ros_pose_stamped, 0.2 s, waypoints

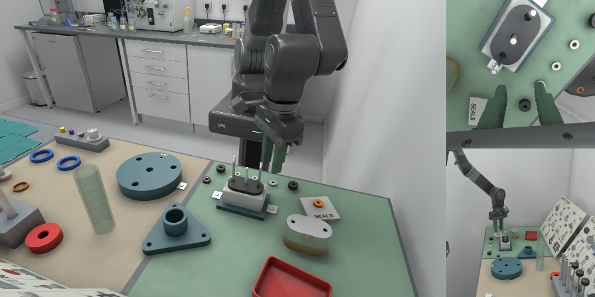R 472 153 952, 0 -1 -100, -76 -65 1, 33. Base. Camera 940 200 1279, -80 -27 -54, -34 94 2
pose: {position: {x: 0.4722, y: 0.1526, z: 0.9521}, orientation: {x: 0.908, y: -0.419, z: 0.001, w: 0.005}}
gripper: {position: 0.0327}
base: {forward: 0.0000, left: 0.0000, turn_left: 0.000}

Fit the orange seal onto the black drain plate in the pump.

pose: {position: {x: 0.4733, y: 0.2022, z: 0.9322}, orientation: {x: 0.908, y: -0.419, z: 0.000, w: 0.002}}
